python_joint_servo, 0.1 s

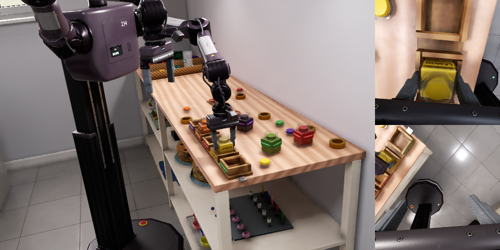R joints -40 140 52 108 -77 34 149, 464 -219 360, 0 0 -100, 0 -100 0, 110. L joints 83 2 -111 56 -68 6 102, 550 15 62, 0 0 -100, -71 -71 0, 59. Torso joints 856. Base. Camera 1102 -1098 639, -50 79 -36, 86 50 -10
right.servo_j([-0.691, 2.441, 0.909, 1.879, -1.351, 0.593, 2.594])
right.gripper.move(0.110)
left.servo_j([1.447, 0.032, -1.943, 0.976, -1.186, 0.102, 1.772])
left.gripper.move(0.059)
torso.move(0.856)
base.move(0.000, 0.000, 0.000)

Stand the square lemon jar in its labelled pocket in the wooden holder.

left.servo_j([1.441, 0.034, -1.943, 0.981, -1.177, 0.091, 1.775])
left.gripper.move(0.073)
